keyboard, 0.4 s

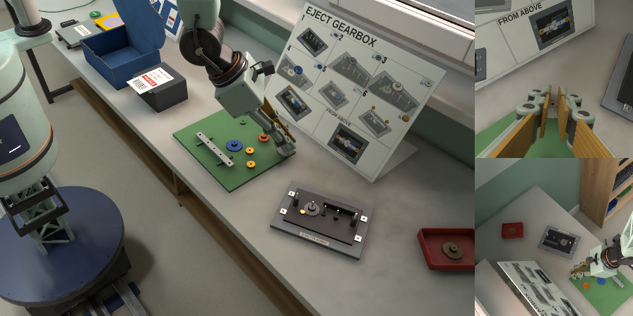R 121 699 730, 57 82 -4, -7 0 -100, 11. Camera 757, 0 72 69, 100 0 0

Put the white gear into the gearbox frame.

> d11 r48 s32 e4 x4
